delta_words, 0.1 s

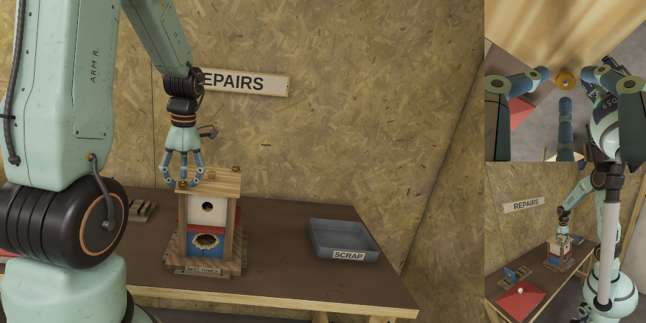R -129 335 678, 0 100 0, 15 0 -99, 42, tips 0 -29 147, 25 15 147, -25 15 147. Base. Camera 610, 3 37 93, 100 -9 0

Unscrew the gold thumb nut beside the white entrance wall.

R down 9 tipaway 0 open 1i500500500m500500500
